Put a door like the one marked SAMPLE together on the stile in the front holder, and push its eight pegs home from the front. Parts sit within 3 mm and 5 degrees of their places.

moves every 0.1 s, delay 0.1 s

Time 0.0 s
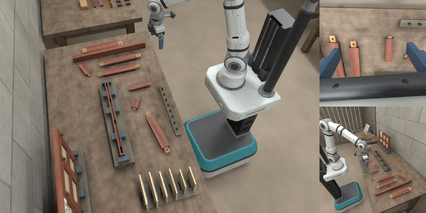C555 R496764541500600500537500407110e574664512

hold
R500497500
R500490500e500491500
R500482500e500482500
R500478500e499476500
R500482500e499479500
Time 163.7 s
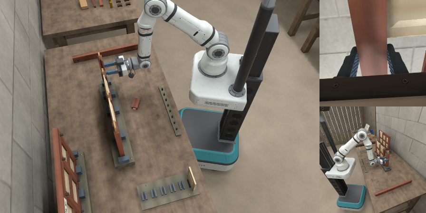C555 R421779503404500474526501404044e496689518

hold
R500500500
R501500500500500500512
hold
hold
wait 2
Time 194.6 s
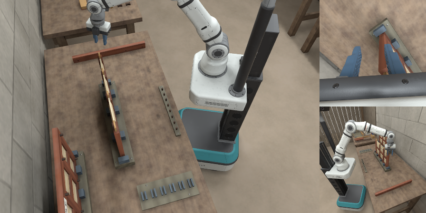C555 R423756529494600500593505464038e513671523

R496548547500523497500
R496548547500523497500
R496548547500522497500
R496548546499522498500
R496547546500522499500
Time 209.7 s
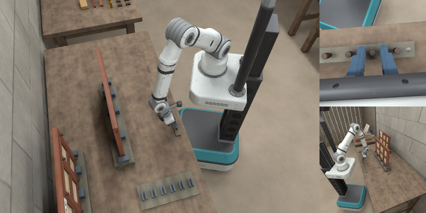C555 R520824447540591511527500404024e521685464

hold
hold
hold
hold
R500499500
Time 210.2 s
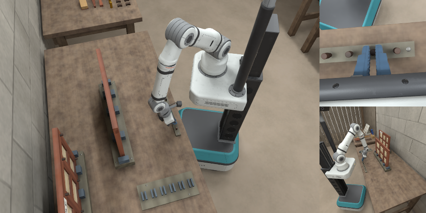C555 R520825447541591511527499404009e521685464

R500496500
R500492500
R500484500
R500478500
R500478500
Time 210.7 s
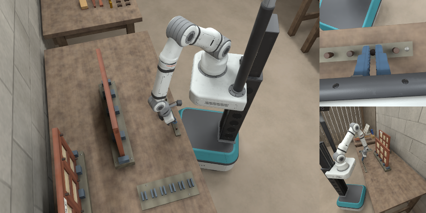C555 R520820447541591511527499404009e523681467

R500484500
R500491500
hold
hold
hold
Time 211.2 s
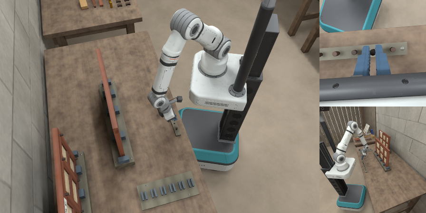C555 R520814447541591511527499404009e525678469

R496501497498501503500
R491501493495502507500
R484502486491502512500
R477502480488503517500
R471503474486503522500
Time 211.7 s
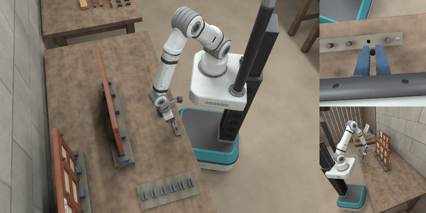C555 R514815442527596500524493403009e527676471

R467502471486503525500
R466502470487503526500
R464501470487502526500
R464500471489501527500
R463499473492502528500
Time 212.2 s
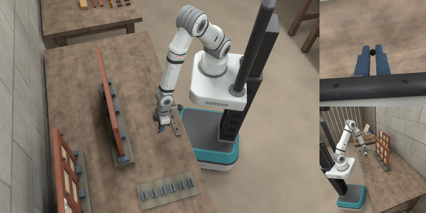C555 R497816427484596478526483405009e531675468

R465499472493502528500
R466498474495502527500
R466498475496501527500
R466498475497502527500
R467498474498503528500
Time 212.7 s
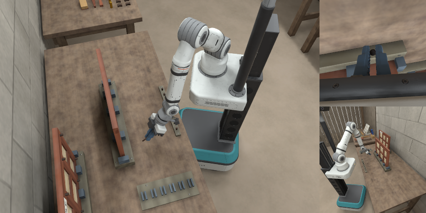C555 R479815414442576472530488405009e532683457

R468497476499504528500
R471497478499504527500
R473498481499503523500
R478499485499503517500
R484500490500502511500
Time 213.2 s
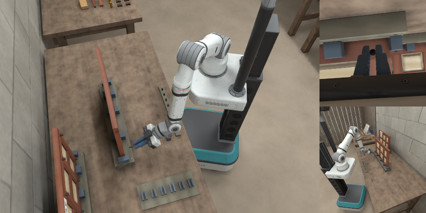C555 R465814404415547475527499404009e530699444

R490501494500501506500
R494501497
hold
hold
hold
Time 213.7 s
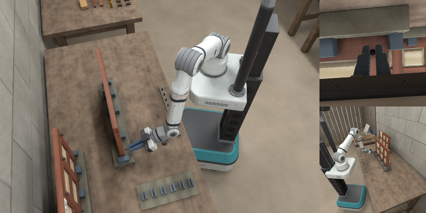C555 R462814403412542476526500403009e529702442

R500501500
R498501500
R496501499
R495500499
R495500499
R495499499
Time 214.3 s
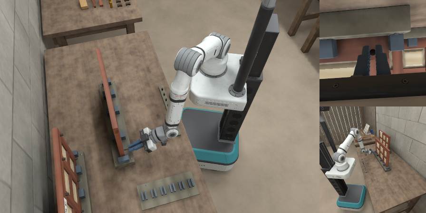C555 R461815402412542476526500404009e528703442

R500499500
hold
hold
R500500500
hold
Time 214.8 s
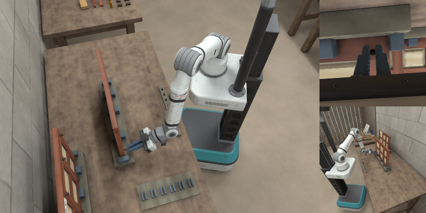C555 R461815402412542476526500404009e528702442

hold
R503500501
R504500501
R504499501
hold
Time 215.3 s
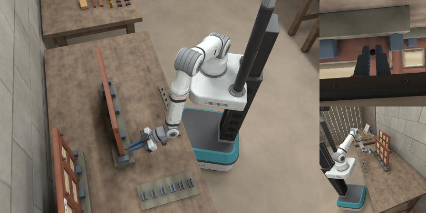C555 R462815403412542476526500403009e529702442

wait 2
R499500500
R498499499
R497499499
R496499499
R495500499
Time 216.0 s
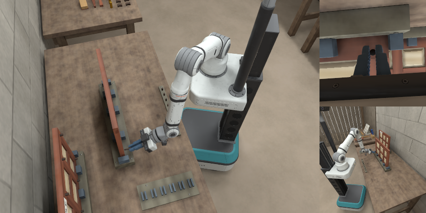C555 R461814402412542476526500403009e529702442

R494500499
R494500498
R494500499
R495500499
R495500499
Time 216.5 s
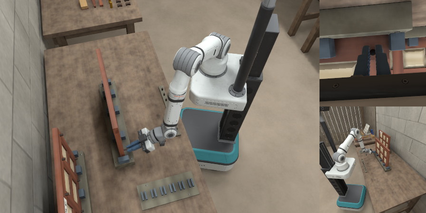C555 R458814402412542476526500404009e527703443

R494500499
R494500499
R494500499
R494500499
R495500499
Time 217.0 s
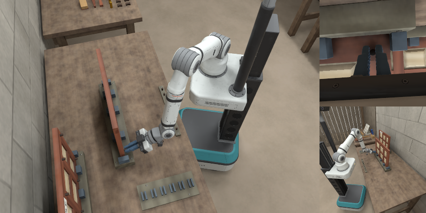C555 R456814401413542476527500404009e526704443

R500500500
hold
hold
hold
hold
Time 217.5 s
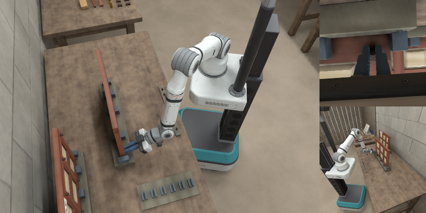C555 R456814401412542476526500404009e526704443

hold
R500500500500500500511
hold
hold
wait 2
R503500501
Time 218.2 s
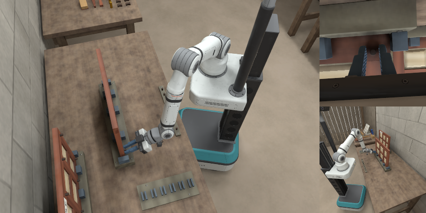C555 R456814401412542476526500404020e526704443

R507500503
R515500507500499497500
R522501512501498493504
R527501520501497487500
R529502528502497481500
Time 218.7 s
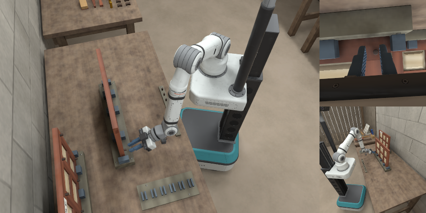C555 R464815405417550474529498404024e529698446

R531502534503497476500
R532502537504496473500
R532502539504497472500
R532502540505498472500
R533501540505498472500
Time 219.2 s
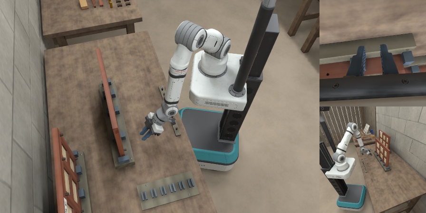C555 R480816424448582475531490405024e529681462

R534501540506499472500
R534500542507499472500
R535500542508500472500
R536499544510499471500
R536499547512499471500
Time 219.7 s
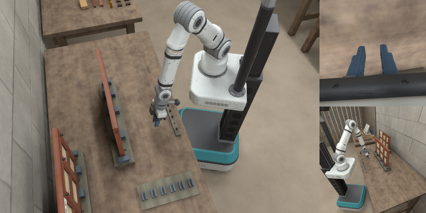C555 R497816444492599485528488405024e528672476

R535497546514499471500
R534496544515499472500
R529497538514499475500
R523499530512499480500
R515501519508499487500
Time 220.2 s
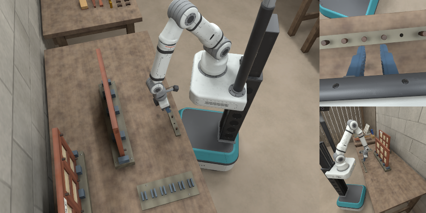C555 R513815464535593507526498403024e521674480

R507502509504499494500
R503502503
R501501501501500499500
hold
hold
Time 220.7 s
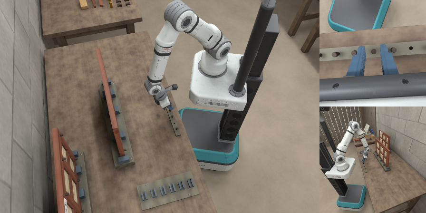C555 R515816466541591511526500404024e519676479

R499505500
R499511500
R499517500
R500519500
R500516500
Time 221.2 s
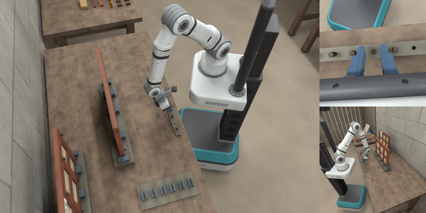C555 R515821466541591511526500404024e516681477

R500511499
hold
hold
hold
R500500501500500500476
hold
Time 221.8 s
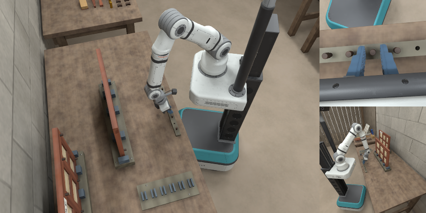C555 R515824466541591511526500404024e514683476

hold
hold
hold
hold
R500498500
R500495500
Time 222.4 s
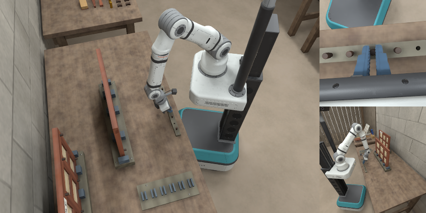C555 R515824466541591511526500404009e514683476

R500488500
R500481500
R501478500
R501480500
R500487500
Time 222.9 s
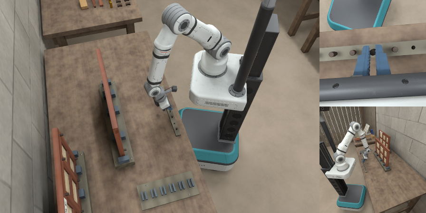C555 R515817466540591511526500404009e519676479

R500494500
hold
hold
R497500499498500503500
R492501497497501506500
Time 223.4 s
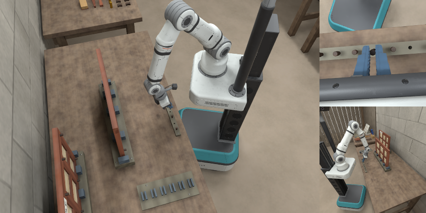C555 R515814466540591511526500404009e520675480

R484502494494502512500
R477503491492502517500
R471502489491502522500
R468502488491502524500
R465501487491502525500
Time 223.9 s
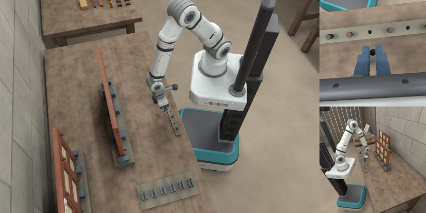C555 R504816462515599499524495403009e524671483

R464501487491502525500
R465501487491501525500
R464501486492501526500
R462500486493501526500
R461499487494501527500
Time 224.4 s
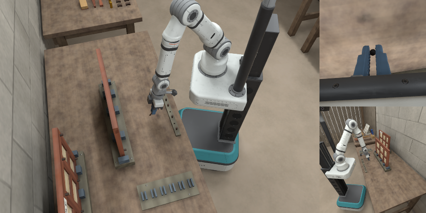C555 R486816456472595485525492403009e524672480

R461498487494500527500
R462498487495500527500
R462498486495501527500
R463498487496501527500
R464497487496501527500
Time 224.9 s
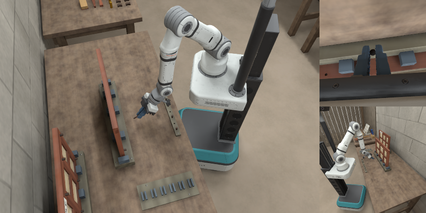C555 R467815449433571477527495404009e517683471

R466497488497501526500
R471499490497501521500
R478501493498500514500
R486501496499500507500
R492501498
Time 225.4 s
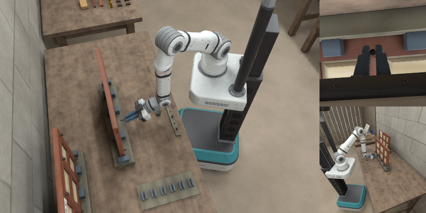C555 R452814445413543476527500404009e509697464

R497501499500500501500
hold
hold
hold
R499499500
R498499500
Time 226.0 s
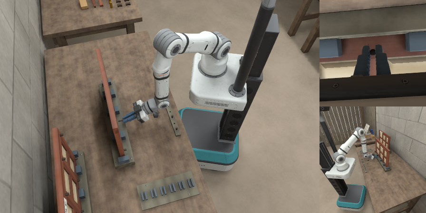C555 R451814444412542476527500404009e509698464

R496500499
R495500499
R495500499
R495500499
R495500499
